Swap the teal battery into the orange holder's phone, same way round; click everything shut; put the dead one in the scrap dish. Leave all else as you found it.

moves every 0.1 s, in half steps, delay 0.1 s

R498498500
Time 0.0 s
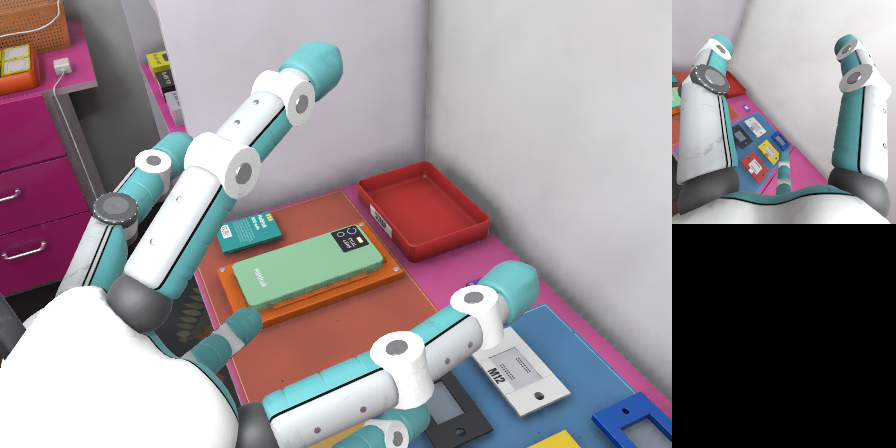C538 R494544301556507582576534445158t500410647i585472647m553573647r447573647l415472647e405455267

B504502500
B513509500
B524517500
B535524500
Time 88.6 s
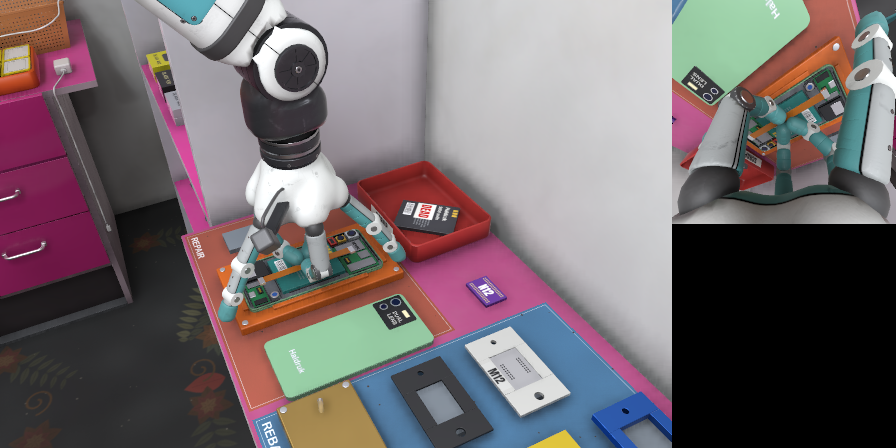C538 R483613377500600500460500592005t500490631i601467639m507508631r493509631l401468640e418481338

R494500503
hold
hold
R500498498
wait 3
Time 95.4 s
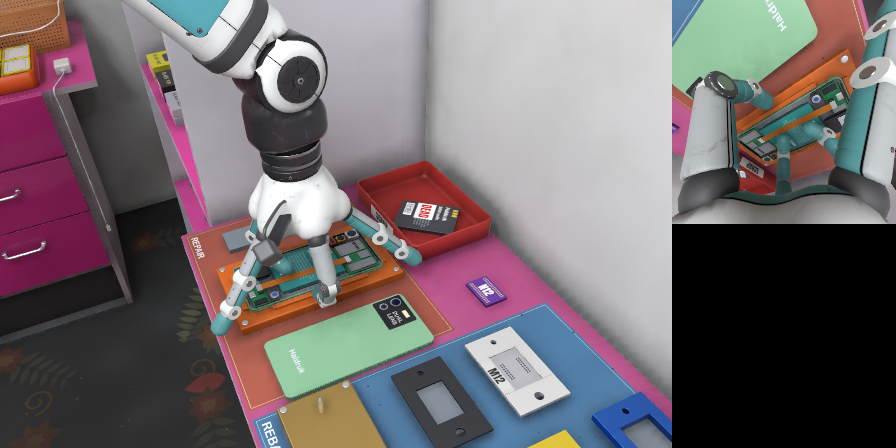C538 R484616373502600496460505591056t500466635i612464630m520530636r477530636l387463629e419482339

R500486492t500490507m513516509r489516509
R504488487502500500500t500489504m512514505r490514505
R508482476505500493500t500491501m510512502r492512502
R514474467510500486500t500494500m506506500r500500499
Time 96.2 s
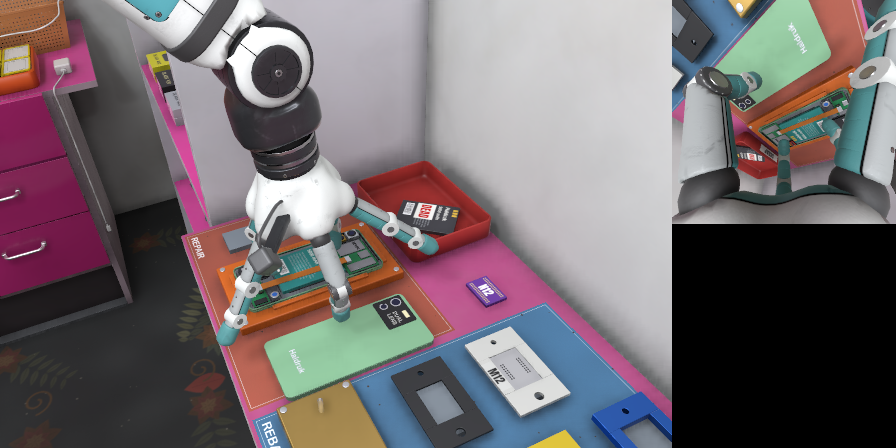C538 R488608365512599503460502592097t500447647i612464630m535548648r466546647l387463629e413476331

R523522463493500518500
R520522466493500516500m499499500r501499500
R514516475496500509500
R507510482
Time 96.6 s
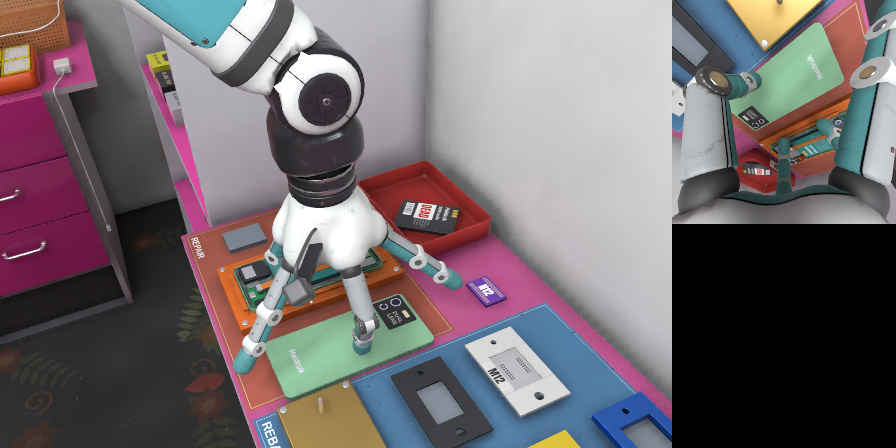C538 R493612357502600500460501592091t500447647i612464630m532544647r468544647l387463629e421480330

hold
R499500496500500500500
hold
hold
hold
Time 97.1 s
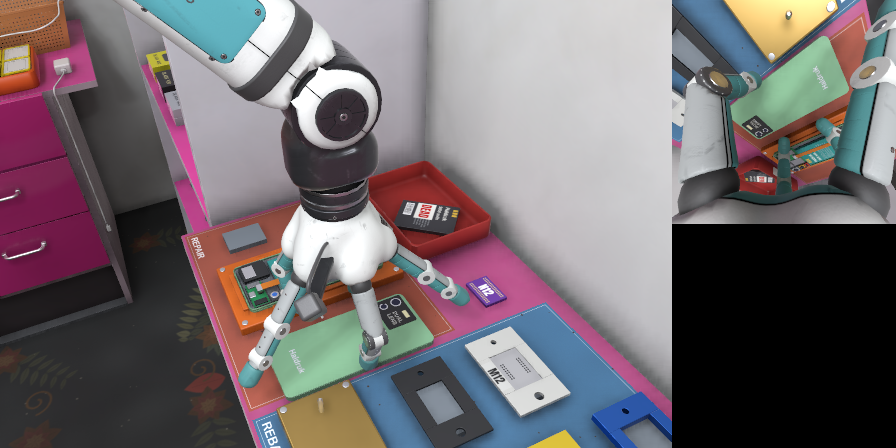C538 R494613355500600500460501592090t500447647i612464630m532543647r469543647l387463629e423482330

R498506498502500500500
R498514500
R498518500
R496520501
R496516499
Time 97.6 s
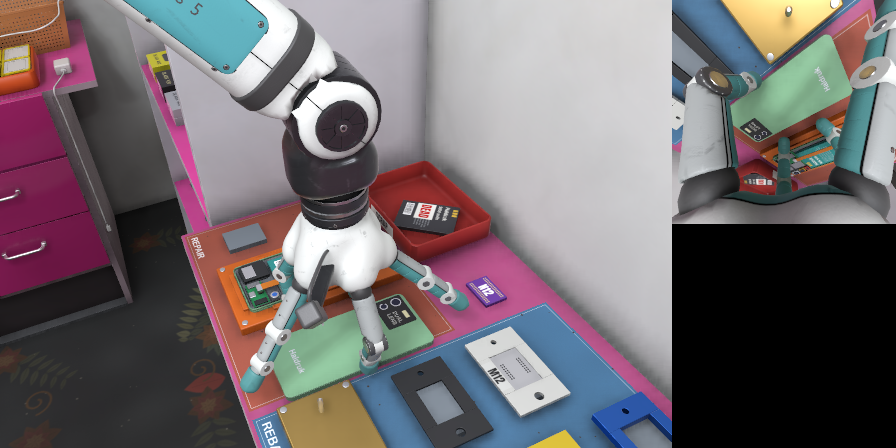C538 R494616356500600500460500592090t500447647i612464630m532543647r469543647l387463629e424483330

R498508498
hold
hold
hold
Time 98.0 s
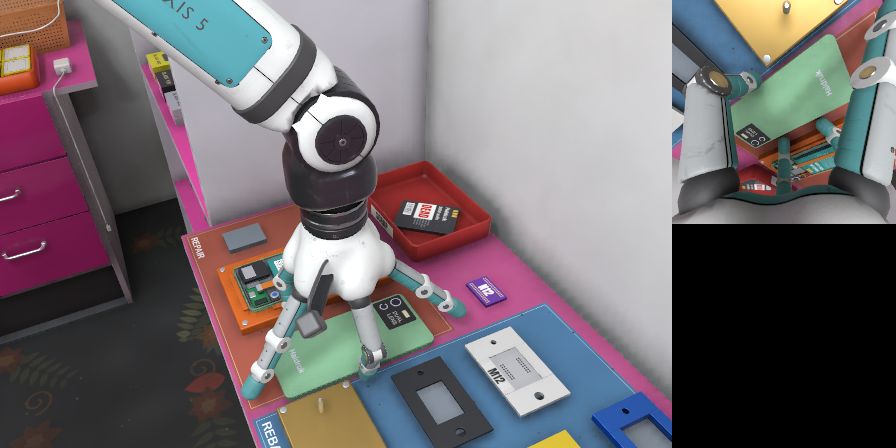C538 R494618356500600500460500592090t500447647i612464630m532543647r469543647l387463629e425484331

Rt500504500i501500499m498497500r502497500
Rt500507500m496494500r504494500
Rt500510498m494492498r506492498
Rt500503499m498497499r505494497
Rt500503499i501500499r501498499l501500501
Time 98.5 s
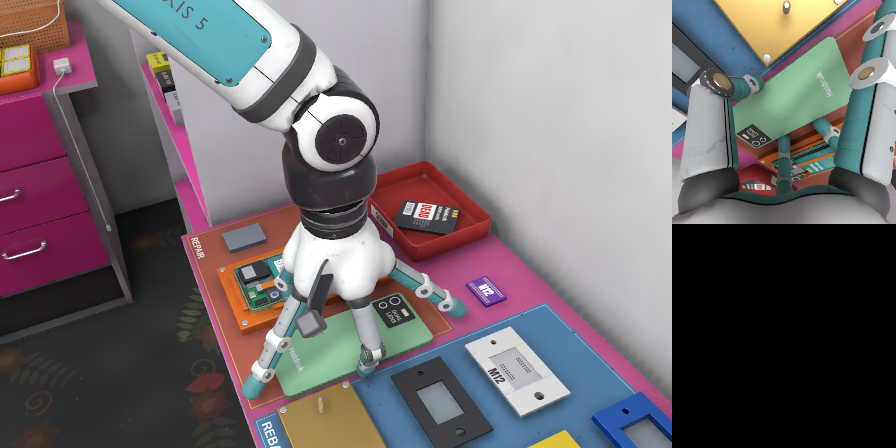C538 R494618356500600500460500592081t500452646i611464631m528539646r472539646l387463629e425484331

Rt500506499i498501502m499497500r500498500l505501504
Ri495501504r499499501l506502505
Rt500508499i494501505m497494500r501496501l506502505
Ri495501504l506502505
Ri495502504m498494499r501495500l506502505
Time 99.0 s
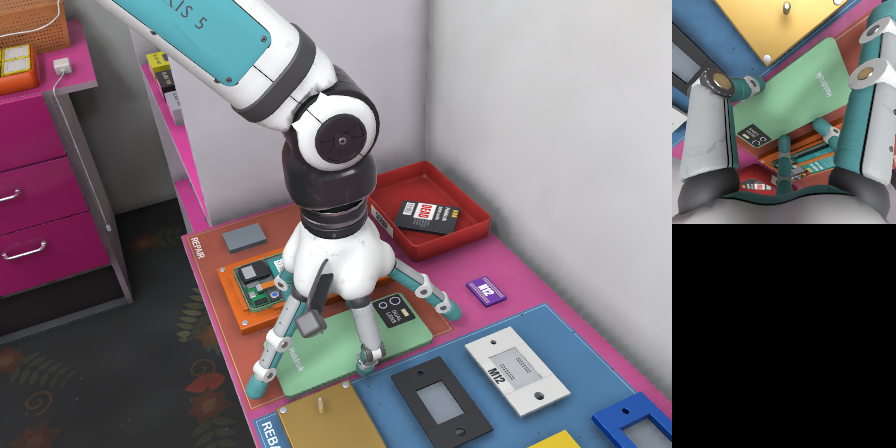C538 R494618356500600500460500592079t500453646i607465635m528539646r473539646l393465634e425484331

Ri497501502l506502505
Rl506502504
R500500498i498501501l503501502
Ri496501502l501500500
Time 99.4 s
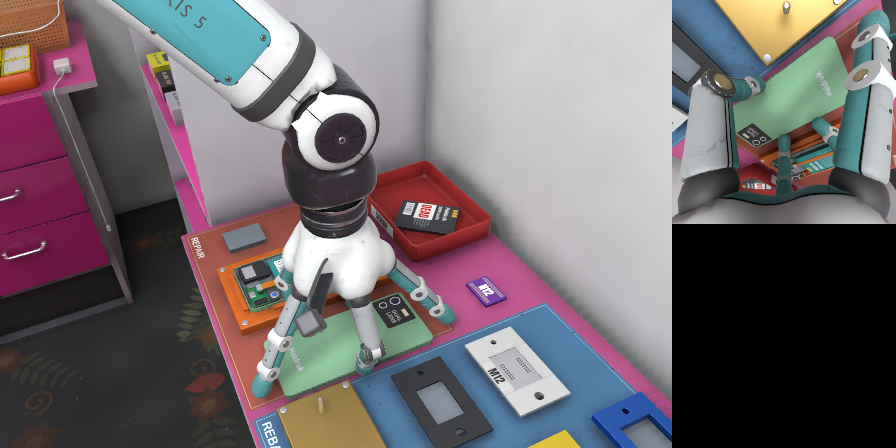C538 R494618356500600500460500592077t500453646i602467638m528538646r473538647l399467639e425484331

R500498498i495502503m497496499r502496499l502501501
Ri495502503
R500498498t500507499i495502503m496495499r503495499l504501502
Rt500506498m496495499r504494499
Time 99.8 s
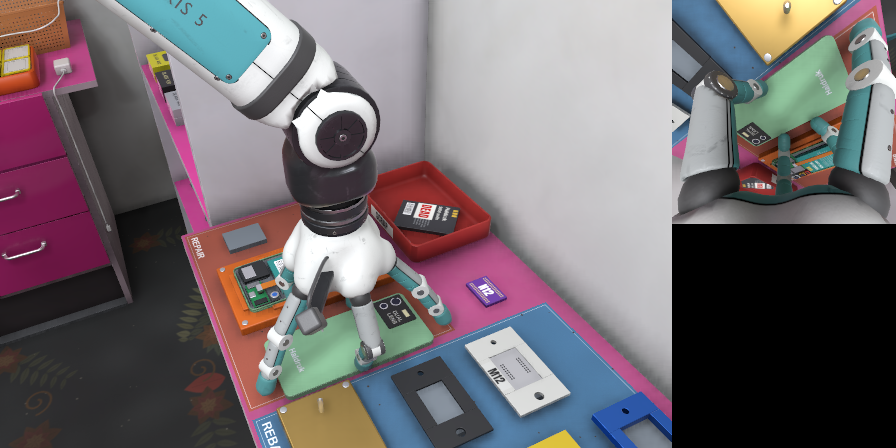C538 R494617356500600500460500592072t500457646i597469641m526536646r474536646l403468641e425483331

Rl503501502
R497498496l502501501
hold
hold
R500498498
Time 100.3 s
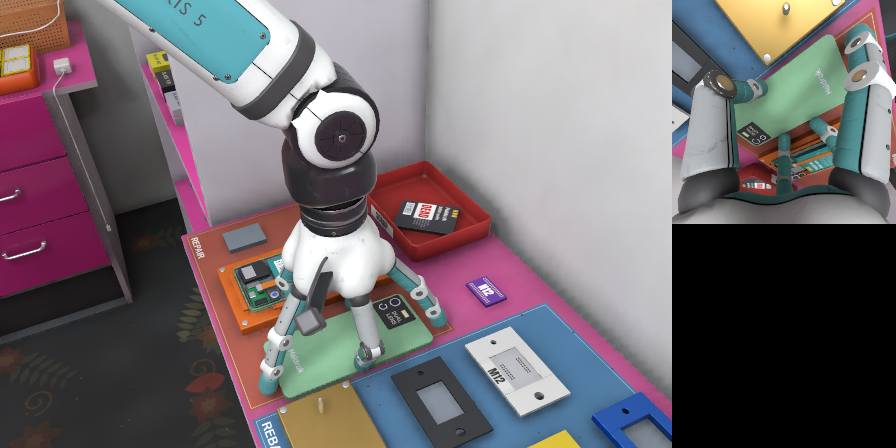C538 R494617356500600500460500592071t500457645i594470643m525536646r475536646l407470643e425483331

Rm498495499
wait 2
R500496498m499495499r502495498
hold
R500494498
R498492498
R498490498
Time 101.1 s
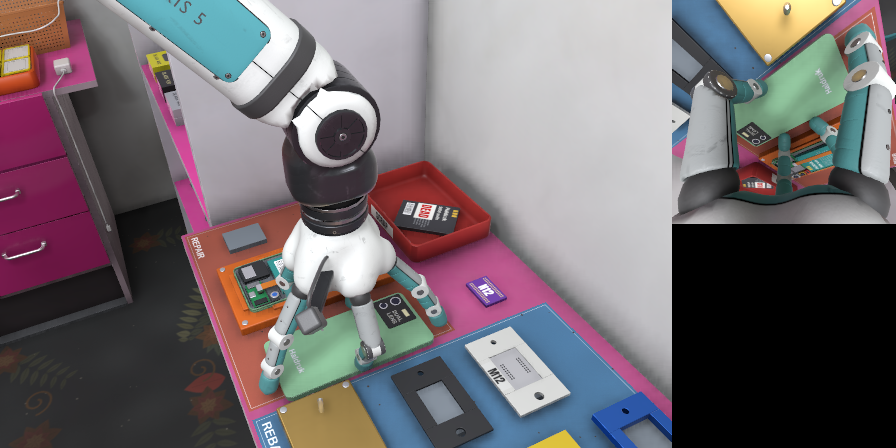C538 R494617356500600500460500592071t500457645i594470643m525535646r475536646l407470643e425483331

R498490498r501494499
R498488500
R497486505
R494478509
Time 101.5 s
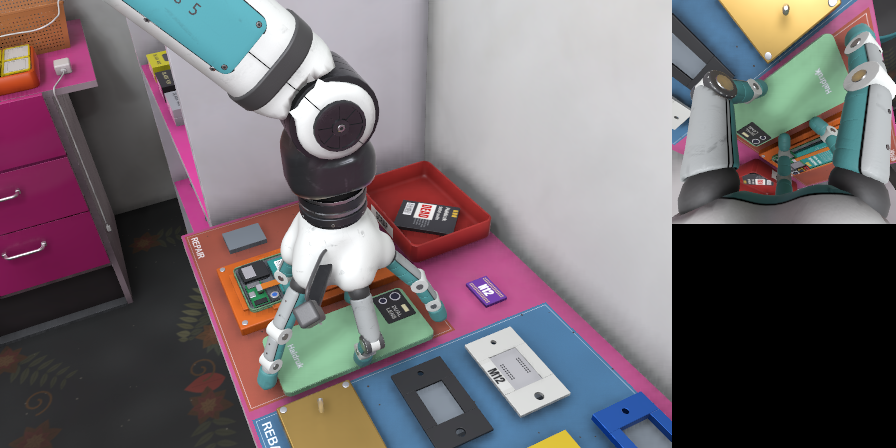C538 R494615356500600500460500592071t500457645i594470643m525535646r475536646l407470643e424482330

R491470516m500495499
R486468525
R482472536
R477480547
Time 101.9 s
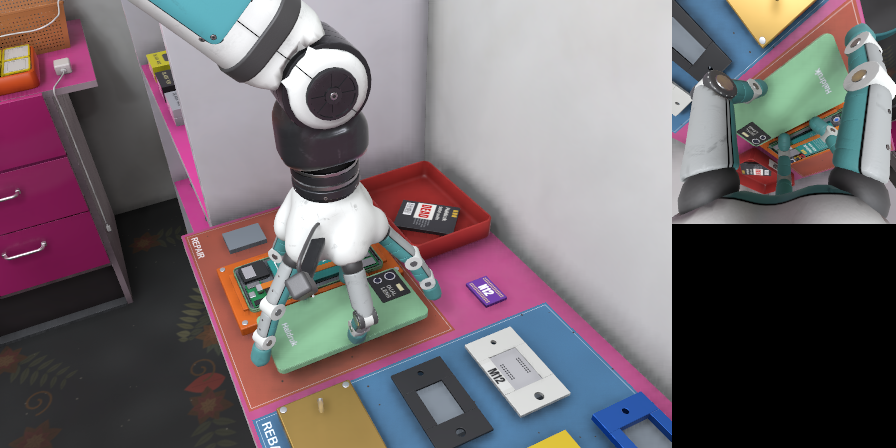C538 R492610360501600500460500592071t500457645i594470643m525535646r475535646l407470643e420480331

R474486556
R473494558r500494499
R473500558
R475506550
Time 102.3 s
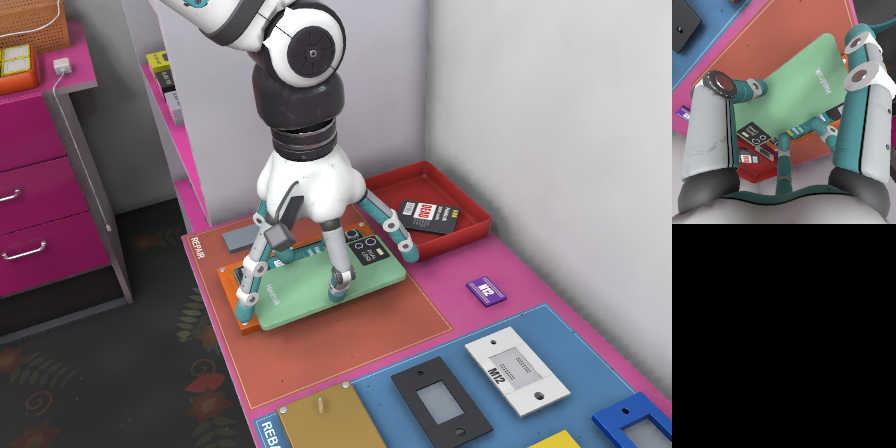C538 R487607372501600500460500592071t500456645i594470643m525535646r475535646l407470643e417479335

R479510541m501495500
R485512529
R490512520
R494508509
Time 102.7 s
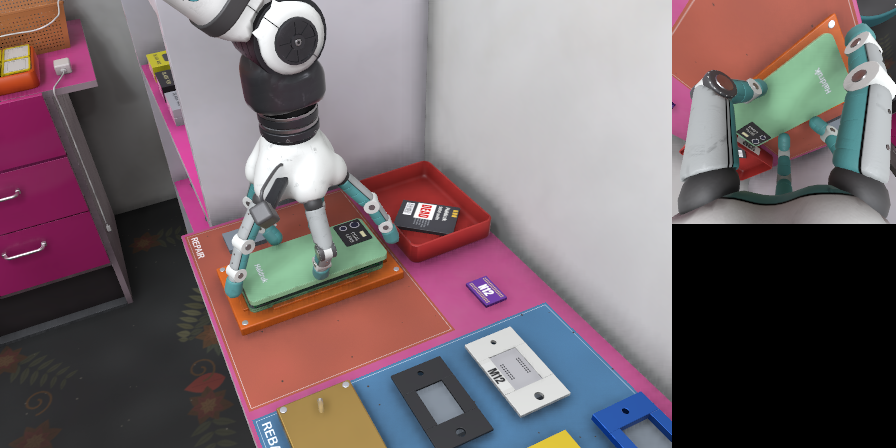C538 R483609381500600500460500592071t500456645i594470643m525535646r475535646l407470643e417481340

R495504505
hold
hold
R500498498
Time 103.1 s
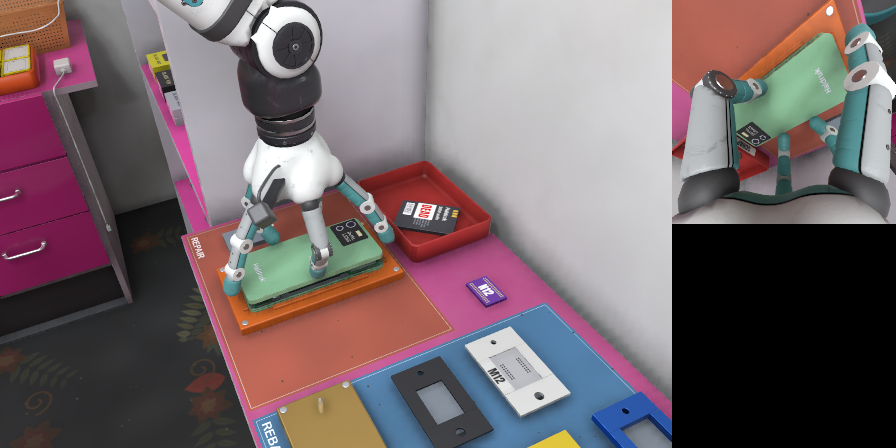C538 R482611383500600500460500592071t500456645i594470643m525535646r475535646l407470643e417481341

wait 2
R498502498
R498506498
R498508498
R498510498
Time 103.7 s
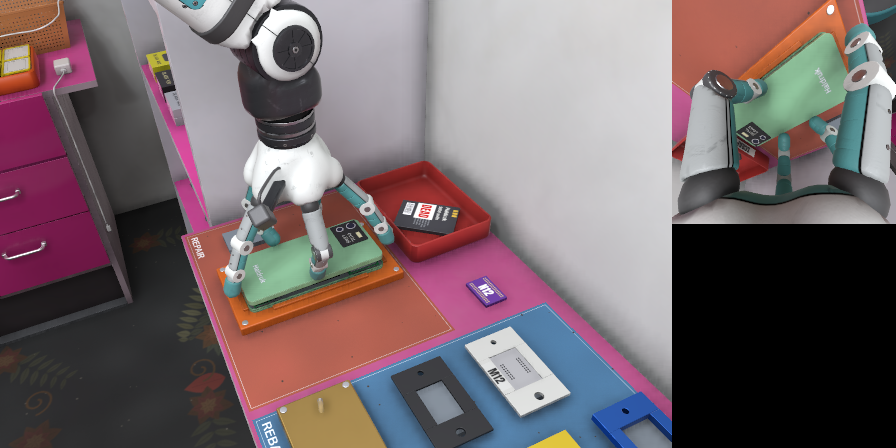C538 R482612383500600500460500592071t500456645i594470643m525535646r475535646l407470643e417482341

R498508498
R498506498
hold
R498506498500500502500
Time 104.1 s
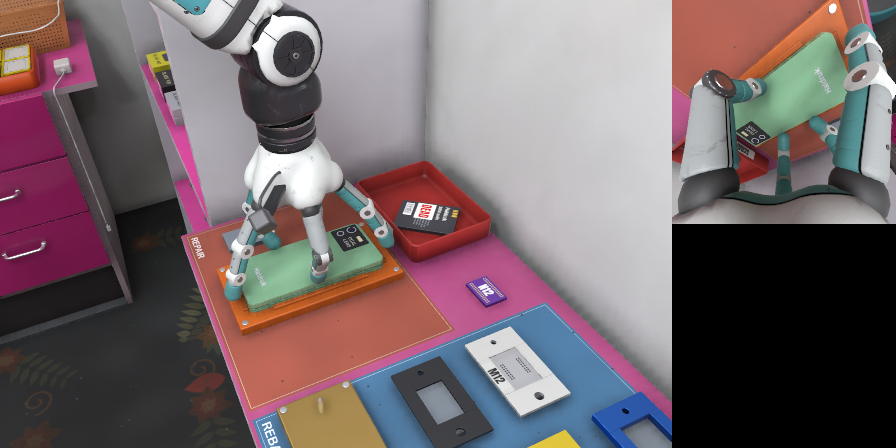C538 R482613383500600500460500592071t500456645i594470643m526534646r474534646l407470643e418482342

Rr499495499
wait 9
R498508498
R498510498
R498514498
R498518498
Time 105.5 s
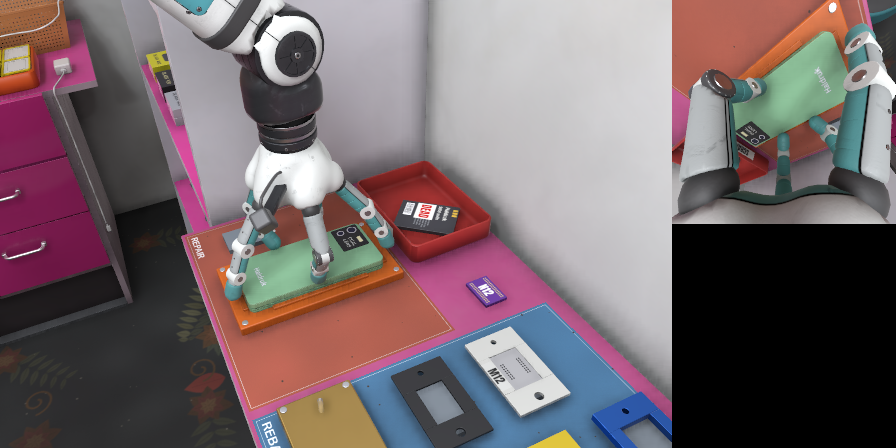C538 R482613384500600500460500592071t500455645i594470643m526534646r474534645l407470643e418483342

R498522498m497497499r503497499
R497524496
R498526498
R498528498
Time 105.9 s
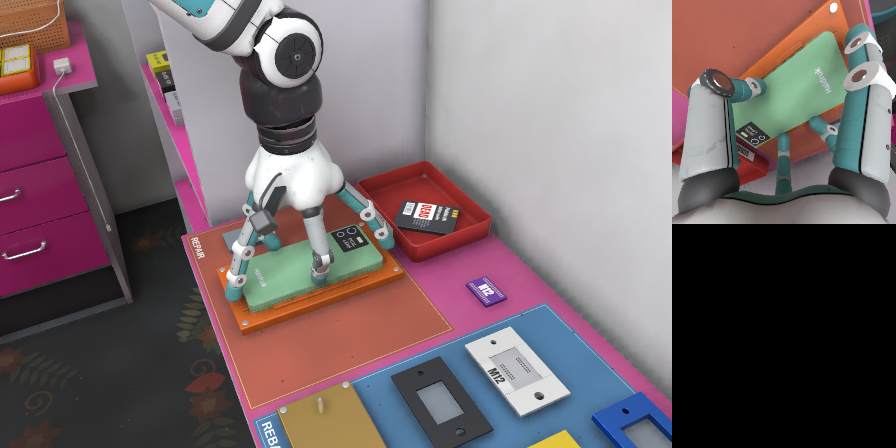C538 R482613383500600499460501592071t500455645i594470643m526534646r475534645l407470643e419483342

R498528498
R498530498
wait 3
R498532498
R498534498502502502500
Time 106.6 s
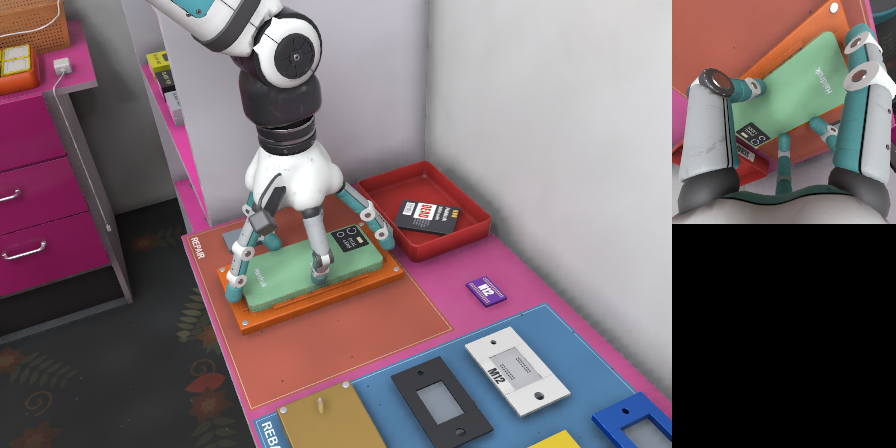C538 R482614383501600499460501592071t500455644i594470643m526534645r475535645l407470643e419483343

hold
R498536498503502504500
R498536498503500504500
R496536499503496504500
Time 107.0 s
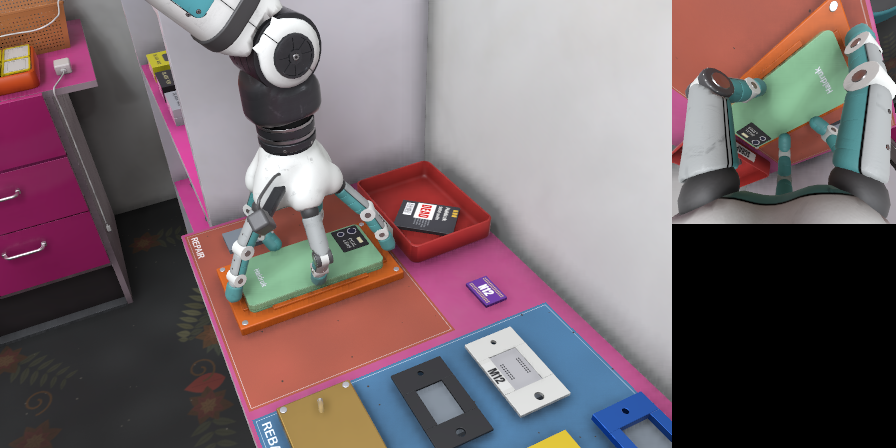C538 R482614383501600498462502592071t500455644i594470643m526534645r476535644l407470643e419483343

R496534499505494503500
R498534498505494505500
R498534498505498505500
R498534498505502505500
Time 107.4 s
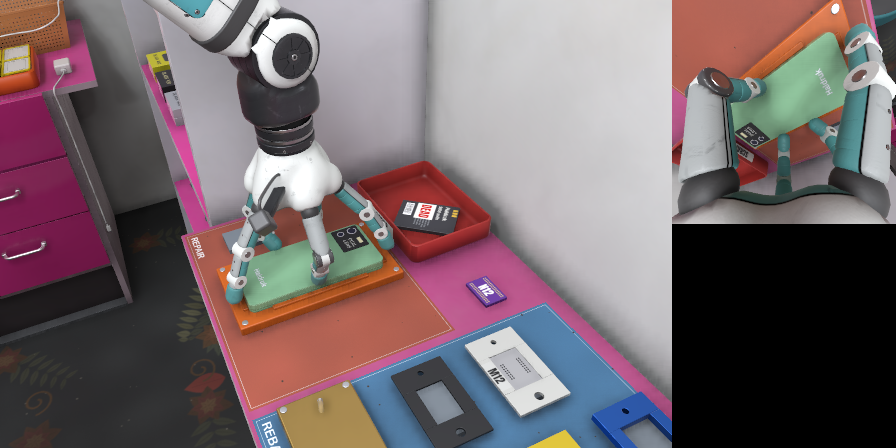C538 R482614383502600498459502591071t500455644i594470643m524536645r475534644l407470643e419483343

R498530498
R498526498
R498520498
R498512498
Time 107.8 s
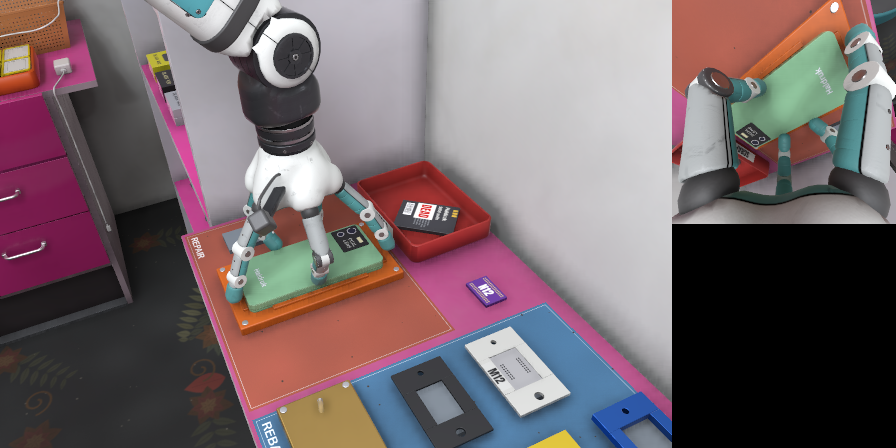C538 R482614383501600498460502592071t500455644i594470643m524535645r475535644l407470643e419483343

R498506498
R498500498
R498496498
R498494498
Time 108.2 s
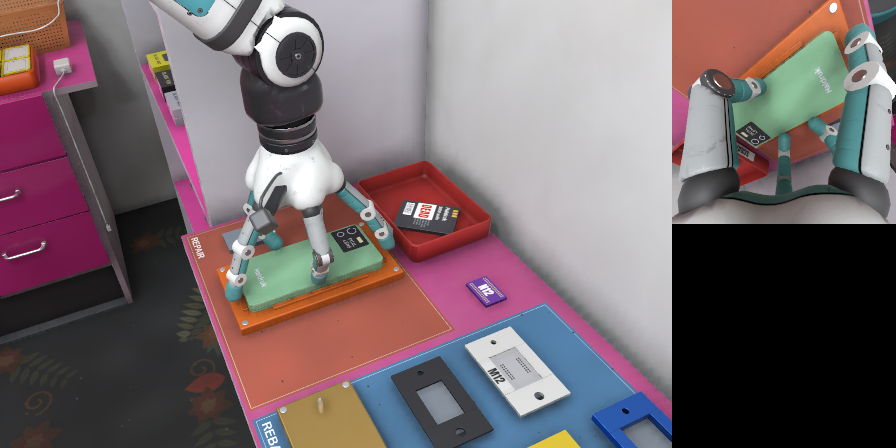C538 R482613383500600499460501592070t500455645i594470643m524534646r476534645l407470643e418483342

R498494498
hold
hold
Rt500504499m500499500r501498500
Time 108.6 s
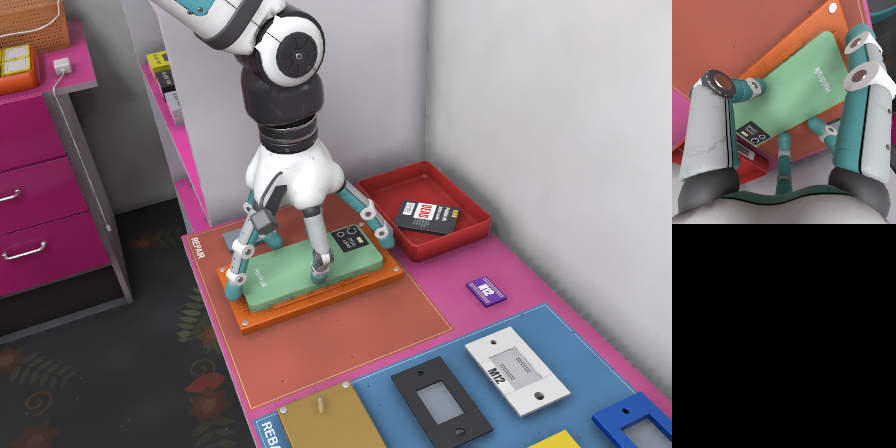C538 R482613383500600500460500592069t500455646i594470643m524534646r476534645l407470643e418482342

R498494498t500501500m501500500r500501500
Rt500499501m500501501r500501501
R498492498t500499501m501501501r499501501
R500492498t500497501i507498496m503504501r497503501l493498496
R500490498t500495500i512496492m505506500r495506501l488496492
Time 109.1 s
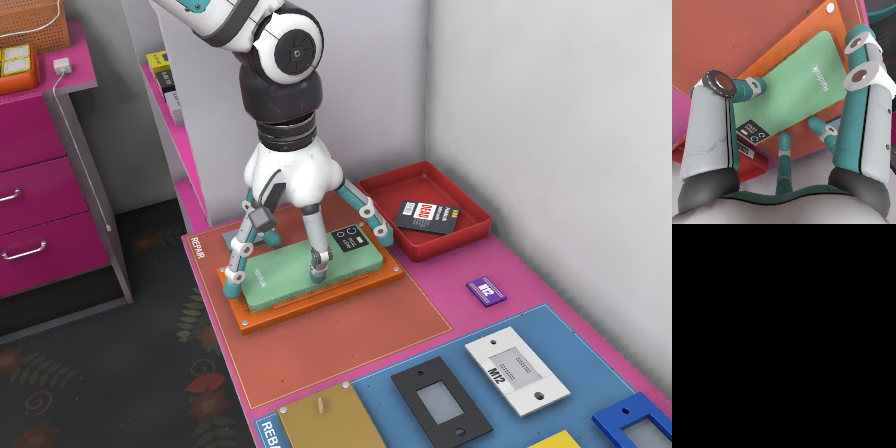C538 R482612384500600500460499592071t500454646i594470643m524534646r476535646l407470643e418482341

R500488498t500492500i513496491m507509500r493508500l485495490
R500486498i512496491l489496492
R500484498i508497493l492497494
R499486496t500499500i505498495l496499496
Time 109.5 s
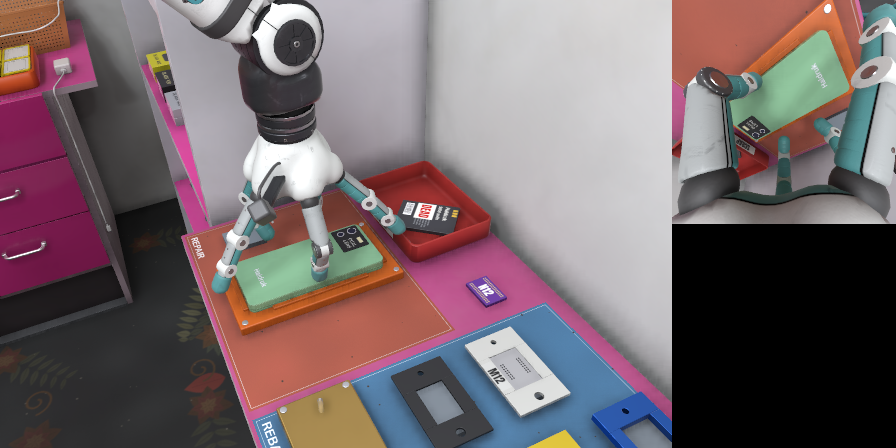C538 R482610384499600500460499592088t500447647i607465634m530542647r470542646l391465633e417481341

R497490496
Ri504499496
Ri504499496
R500500498
